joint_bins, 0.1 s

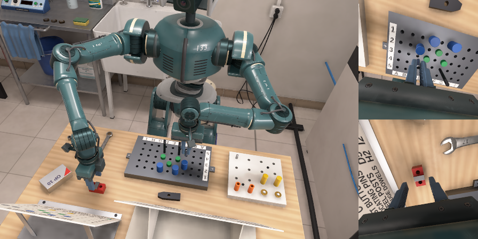R joints 102 33 -125 76 -72 66 -54, 552 -239 45, 0 0 -100, -100 0 0, 49. L joints 75 27 -79 111 -101 99 -96, 386 59 85, -1 1 -100, 3 -100 -1, 8. Torso joints 419. Base. Camera 1059 107 874, -72 -9 -68, -16 99 5

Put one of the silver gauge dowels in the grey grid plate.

128 128 128 128 128 128 128 115 129 113 126 115 127 127 130 0 128 128 128 128
